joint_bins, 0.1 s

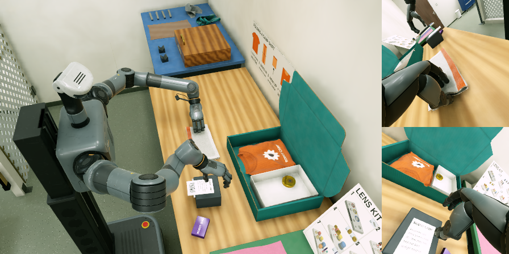R joints 110 76 -125 136 47 -61 113, 519 -172 150, -1 1 -100, 96 -28 -1, 59, tips 17 9 123, 27 84 125, 6 85 125, -16 85 121. L joints 40 68 -48 85 118 -69 -80, 540 289 19, 0 -8 -100, 2 100 -8, 30, tips 16 -24 124, 26 -71 124, 6 -70 124, -15 -70 121. Torso joints 633. Base. Camera 295 -936 1214, 13 71 -69, 97 -23 -6

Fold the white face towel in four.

128 128 128 128 128 128 128 159 128 128 128 128 128 128 128 128 128 128 128 128 128 128 128 128 128 128 128 36 129 120 126 128 133 127 128 130 127 128 128 128 128 128 128 128
